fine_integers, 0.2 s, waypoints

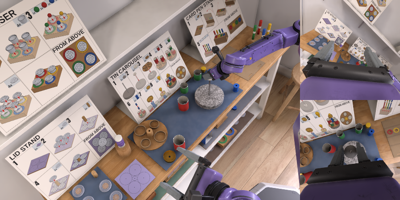R 463 -425 191, 48 -39 -78, -63 -77 0, 39. L 518 183 478, 83 -49 -26, -35 -83 44, 94. Camera 423 466 1173, 24 -57 -79, -97 -20 -15
46334,-42485,19121,26116,-9371,9139,3891,51848,18302,47795,21154,-650,14250,9400

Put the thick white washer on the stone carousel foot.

46253,-42505,12828,26056,-9494,9125,2801,51848,18270,47786,21169,-598,14278,9400
